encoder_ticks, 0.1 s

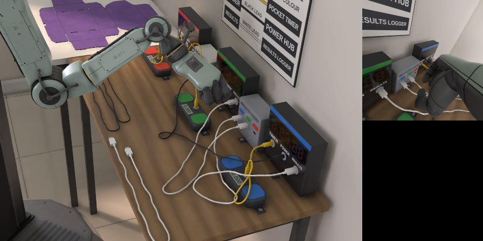R joints -37 10 115 -27 -84 57, 580 276 908, 23 27 -94, 92 -38 12, 8, tips 22 37 129, 23 76 131, 8 52 89, -13 48 79. Torso joints 620. Base. Camera 1005 -902 1702, -34 75 -57, 90 43 4
1632,2159,3355,1742,1087,2700,8,22,37,129,23,76,131,8,52,89,-13,48,79,620,0,0,2048

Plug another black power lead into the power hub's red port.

1592,2095,3418,1781,1095,2678,8,23,37,129,23,76,131,8,52,89,-13,48,79,620,0,0,2048
